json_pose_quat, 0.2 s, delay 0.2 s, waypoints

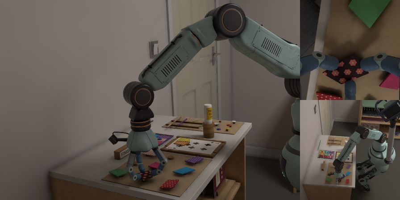R 431 379 818, 0 0 -100, -34 -94 0, 37, tips 0 -27 133, 22 13 132, -23 14 133. Base. Camera 50 1199 1253, 38 -90 -22, -93 -37 -7
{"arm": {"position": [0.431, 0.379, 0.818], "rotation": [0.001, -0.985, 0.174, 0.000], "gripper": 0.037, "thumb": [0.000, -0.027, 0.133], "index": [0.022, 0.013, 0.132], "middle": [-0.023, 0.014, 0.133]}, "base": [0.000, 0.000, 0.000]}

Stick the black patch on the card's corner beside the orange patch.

{"arm": {"position": [0.430, 0.364, 0.848], "rotation": [0.001, -0.984, 0.180, 0.003], "gripper": 0.023, "thumb": [0.000, -0.024, 0.132], "index": [0.020, 0.012, 0.131], "middle": [-0.021, 0.011, 0.132]}, "base": [-0.001, 0.000, 0.000]}
